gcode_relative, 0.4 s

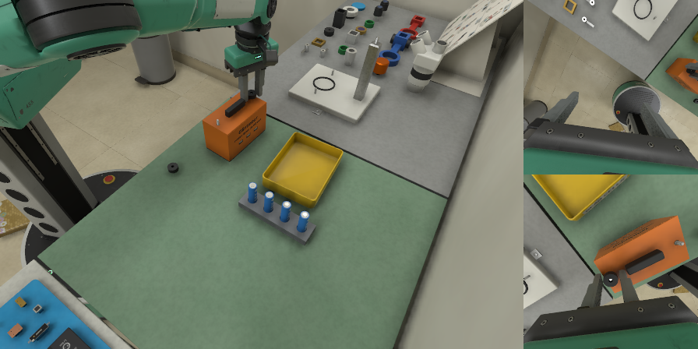R 552 125 109, -1 0 -100, -71 -71 1, 30. L 479 403 304, 0 0 -100, 0 -100 0, 110. Camera 686 -494 582, -10 62 -78, 98 19 3

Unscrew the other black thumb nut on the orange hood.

T1 G91 G1 X0.0 Y-0.2 Z0.0 A-0.2 B-0.2 C-32.5 S26.8
